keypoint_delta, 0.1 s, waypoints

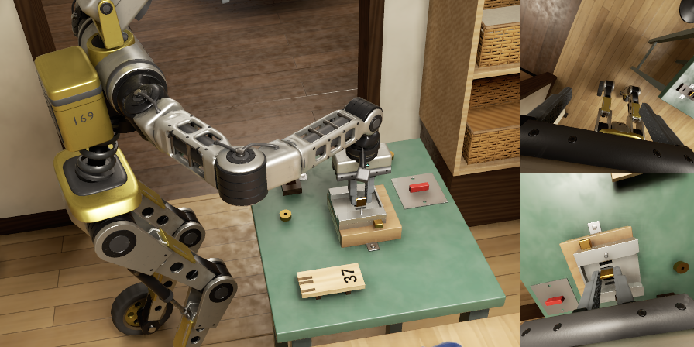R 140 972 1060, 0 100 0, -99 0 -14, 21. L -169 737 1611, 0 100 0, 43 0 -90, 110. Camera 1873, -5 64 76, 100 7 0

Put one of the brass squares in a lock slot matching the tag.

R500507500479500496521500502 L500500499
